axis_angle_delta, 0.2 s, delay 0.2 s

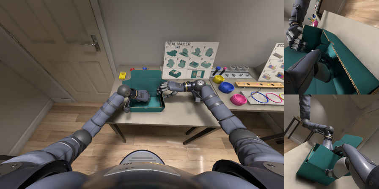R 502 -133 104, 4 61 -79, 6 79 62, 49, tips 15 15 125, 21 79 126, 4 80 125, -12 80 122, -27 82 109. L 514 -8 20, 42 -1 -91, 5 100 1, 26, tips 15 -26 124, 21 -67 125, 4 -67 126, -13 -68 122, -27 -69 109. Base. Head 0 53. Camera 122 1 606, 61 0 -80, 0 -100 0

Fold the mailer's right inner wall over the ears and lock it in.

right position: -0.3 -4.0 1.4; rotation: -0.04 -0.69 -0.72 2.0; gripper: 4.7; thumb: 0.0 0.3 0.0; index: 0.0 0.0 0.0; middle: 0.0 0.1 0.0; ring: 0.0 0.0 0.0
left position: 0.0 0.0 -1.0; rotation: 0.90 0.43 0.03 1.0; gripper: 3.3; thumb: 0.0 0.0 0.0; index: 0.2 -1.4 0.2; middle: 0.0 -0.1 0.0; little: 0.0 0.1 0.0
base: 0.0 0.0 0.0
head: 0.1 0.0
